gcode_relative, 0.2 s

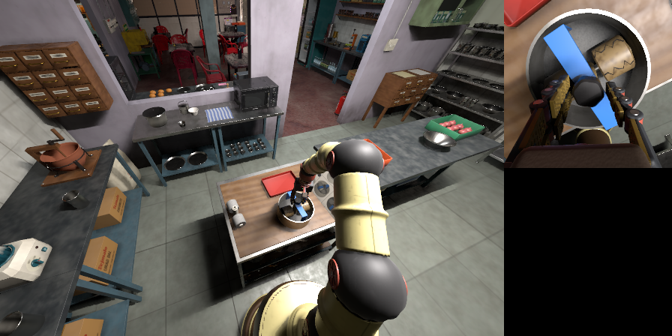R 601 -100 171, 0 0 -100, -18 -98 0, 52. Base. Camera 60 188 1026, 69 -2 -72, -3 -100 0

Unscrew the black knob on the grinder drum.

G91 G1 X0.3 Y-0.1 Z0.2 A-0.1 B0.0 C-22.7 S52.1
